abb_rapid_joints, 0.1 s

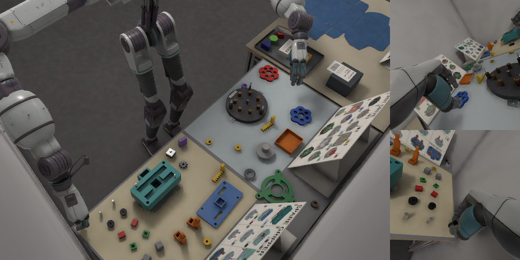R joints 45 92 -67 89 62 -23 35, 535 -771 907, 2 -9 -100, 97 -25 4, 3, tips 21 40 153, 25 73 155, 9 53 85. L joints 14 58 -17 114 79 -30 -25, 610 268 970, 35 -32 -88, -66 58 -48, 30, tips 21 -33 153, 30 -83 155, 6 -83 155. Torso joints 553. Base. Camera 1150 -829 2249, -40 38 -83, 66 75 3
T_ROB_R: MoveAbsJ [45.3,91.7,-66.8,89.4,61.9,-22.8,34.8], vmax, fine, tool0;
T_ROB_R: g_MoveTo 2.7;
T_ROB_R: Set_thumb [21.3,40.0,152.9];
T_ROB_R: Set_index [24.6,72.8,154.7];
T_ROB_R: Set_middle [8.5,53.4,85.4];
T_ROB_L: MoveAbsJ [14.3,58.0,-16.7,114.2,79.4,-30.2,-25.5], vmax, fine, tool0;
T_ROB_L: g_MoveTo 29.9;
T_ROB_L: Set_thumb [21.3,-32.9,153.4];
T_ROB_L: Set_index [29.6,-83.3,154.7];
T_ROB_L: Set_middle [5.8,-83.0,154.7];
Set_torso [552.8];
Set_base [0.0,0.0,0.0];

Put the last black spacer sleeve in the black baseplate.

T_ROB_R: MoveAbsJ [45.9,93.3,-65.7,91.8,62.7,-24.7,34.7], vmax, fine, tool0;
T_ROB_R: g_MoveTo 0.0;
T_ROB_R: Set_thumb [22.3,47.8,150.6];
T_ROB_R: Set_index [25.7,64.8,152.2];
T_ROB_R: Set_middle [8.5,53.6,82.0];
T_ROB_L: Set_thumb [21.3,-32.1,153.3];
T_ROB_L: Set_index [29.6,-83.5,154.7];
T_ROB_L: Set_middle [5.7,-82.8,154.6];
Set_base [-0.2,0.0,0.0];
